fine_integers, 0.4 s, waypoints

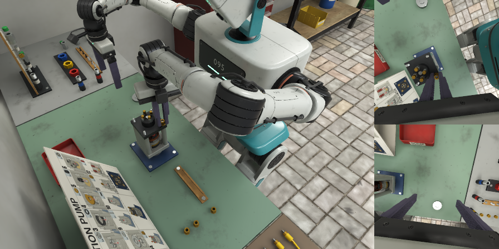R 378 -361 192, 0 0 -100, 4 -100 -1, 128. L 330 -53 182, 0 0 -100, -97 23 0, 14. Base. Camera 574 458 815, -36 -54 -76, -82 57 -1
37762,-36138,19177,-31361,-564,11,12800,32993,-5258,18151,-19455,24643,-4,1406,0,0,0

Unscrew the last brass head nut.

37802,-36126,19213,-31365,-567,6,12800,33040,-5171,18152,-28687,12774,4,5,-9,2,1
